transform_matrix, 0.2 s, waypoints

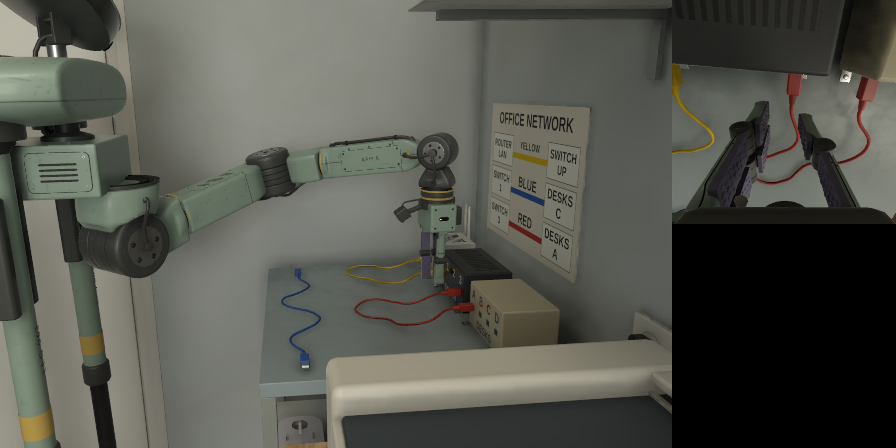R 802 85 82, 1 0 -100, 4 -100 0, 29. Base. Camera 471 -937 441, 12 96 -23, 99 -13 -2
matrix: 0.999 0.040 0.005 0.802 0.040 -0.999 0.003 0.085 0.006 -0.003 -1.000 0.082; gripper: 0.029
base: 0.000 0.000 0.000

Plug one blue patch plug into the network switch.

matrix: 0.979 0.204 0.002 0.769 0.204 -0.979 -0.004 0.108 0.001 0.005 -1.000 0.093
base: -0.001 0.000 0.000
